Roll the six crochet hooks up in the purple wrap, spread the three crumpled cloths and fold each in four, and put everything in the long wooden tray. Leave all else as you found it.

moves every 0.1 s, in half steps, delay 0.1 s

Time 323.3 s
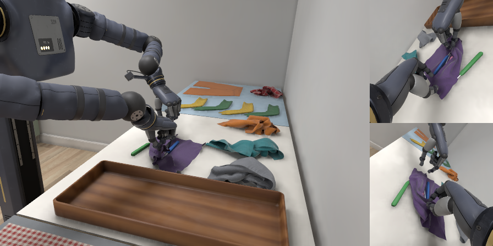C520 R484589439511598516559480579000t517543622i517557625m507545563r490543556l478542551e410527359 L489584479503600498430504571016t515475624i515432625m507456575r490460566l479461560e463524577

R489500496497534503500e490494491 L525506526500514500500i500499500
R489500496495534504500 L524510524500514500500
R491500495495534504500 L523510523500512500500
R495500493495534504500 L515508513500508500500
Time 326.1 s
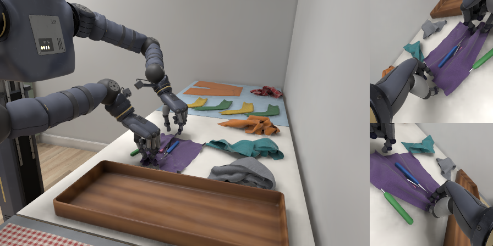C520 R476594434504600500599496485007t515531625i515562625m507543571r490541563l478539557e406547369 L493593482503600498418504557022t515479624i515428625m507456575r490460566l479461560e461529577

R500498500t500497500i499503500r500500502 L499518498t500499500
R499490498m500500502 L500512500t500494499i500505499m500500499
R499480498m500500502r500500502l500500501 Lt500496500i500503500
R497476499l500500501 Lt500496500i500504500
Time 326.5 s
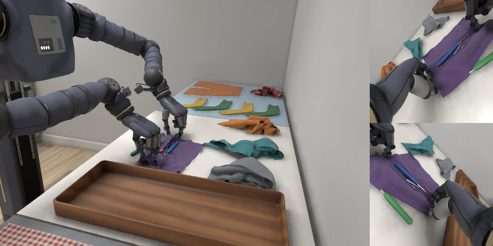C520 R476592434504600500599496485009t515529624i515564625m507543573r490541565l479539559e406547369 L493596482502600498418503557017t515475624i515431625m507456574r490460566l479461560e461530576

R497478499 Lt500497500i500503500
R497482499 Lt500497500i500504500
R497486499 Lt500496500i500504500
R495488502500504500500e506492499 Li500504500
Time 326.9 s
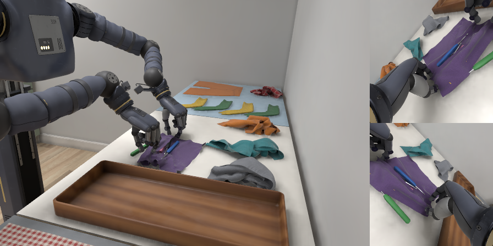C520 R475588434504600499599496484009t515530624i515564625m507543574r490541566l478539559e407545368 L493596482502600498418503557011t515471624i516435625m507456574r490460566l479461560e461530576

R491490504500508500500 Lt500496500i500504500
R485492506500508500500 Li500504500
R480496509500508500500 Lt500496500i500504500
R477496512500508500500 Lt500496500i501505500
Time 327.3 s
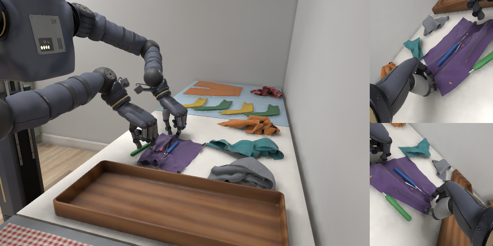C520 R472586435504600499598496479009t515529624i515564625m507543574r490541566l478539559e408546369 L493596482502600498418503557006t515468624i516439625m507456574r490460566l479461560e461530576

R475498513500508500500 Li501505500
R484498507500506500500 Lt500496500i501505500
R495500502 Lt500496500i500505500
Lt500496500i500505500
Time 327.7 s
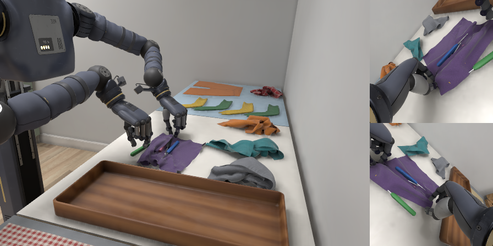C520 R469586437504600499597496475009t515529624i515564625m507543574r490541566l478539559e408547370 L493595482502600498418503557000t515464624i516445626m507456574r490460566l479461560e461530576

Lt500495500i500505500
Lt500501500i501506499
Li501507498
Lt500493498i501507498
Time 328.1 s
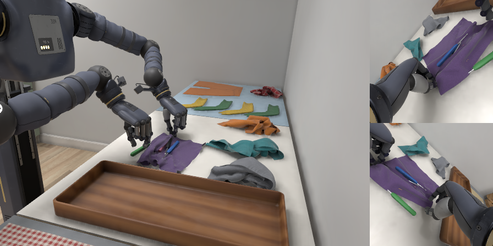C520 R469586437504600499597496475009t515529624i515564625m507543574r490541566l478539559e408547370 L493595482503600498418503557000t515465625i517450625m507456574r490460566l479461560e461530576

Lt501488497i502509497m500500497r500500497l500500497
Lt501487497i502509497l501500497
Lt501487496i502510496m500500497r500500497
Lt502486496i501511496m500500497r500500497l501499498
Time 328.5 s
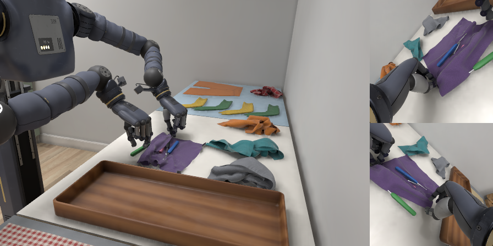C520 R469586437504600499597496475009t515529624i515564625m507543574r490541566l478539559e408547370 L493596482502600498418503557000t513461624i518450625m507456571r490460563l479461557e461530576

R498500505500502500500 L500498500500506500500i501512495m500500497l500500498
R493500514500506500500 L498496501499518498500m500500497r500500497l500500498
R489502520500508500500 L499494503499528498500m500500497r500500497l500500498
R490502522498508501500 L500494504500532500500m500500497l500499498
